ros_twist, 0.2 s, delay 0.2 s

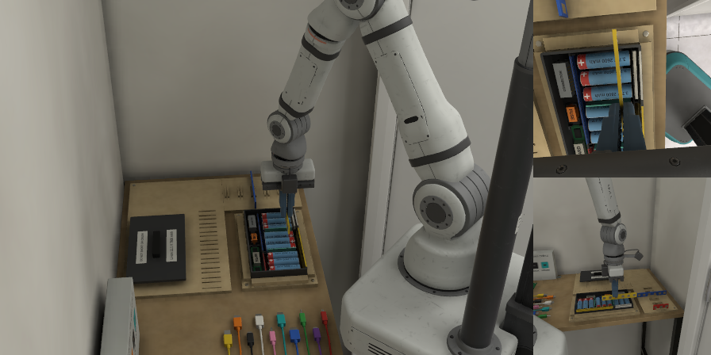R 444 -27 69, 0 0 -100, -73 -69 0, 3. Base. Camera -361 1096 1102, 50 -65 -56, -79 -61 0

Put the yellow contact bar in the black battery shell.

twist: {linear: {x: -0.120, y: 0.085, z: -0.020}, angular: {x: 0.00, y: 0.00, z: 0.00}}
gripper: {position: 0.000}
cmd_vel: {linear: {x: 0.000, y: 0.000}, angular: {z: 0.00}}
